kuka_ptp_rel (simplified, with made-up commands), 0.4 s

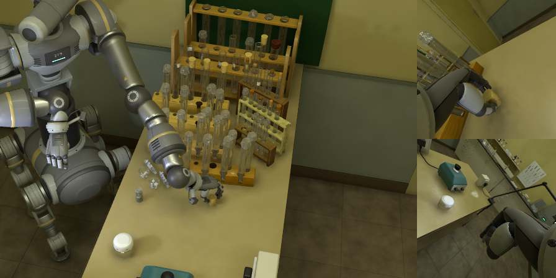R joints 124 44 -104 129 -123 97 -71, 570 -150 241, 4 -7 -100, 90 -43 7, 0, tips 18 37 67, 15 39 104, 5 36 63, -9 34 55, -19 32 51. L joints 93 0 -121 9 70 -78 109, 777 270 33, 1 16 -99, -8 -98 -16, 28, tips 13 -19 104, 20 -59 105, 5 -60 105, -8 -33 56, -18 -33 50. Torso joints 191. Camera 1750 -446 1501, -58 41 -70, 55 83 3

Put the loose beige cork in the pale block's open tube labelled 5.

L: PTP_REL {A1 0.12, A2 0.20, A3 -0.03, A4 0.49, A5 -0.02, A6 -0.08, A7 0.24}
L: GRIP(20.6)
L: SET_thumb({thumb_x 0.1, thumb_y -0.2, thumb_z 0.2})
L: SET_index({index_x 0.1, index_y 2.1, index_z 0.2})
L: SET_middle({middle_x 0.0, middle_y 5.5, middle_z 0.1})
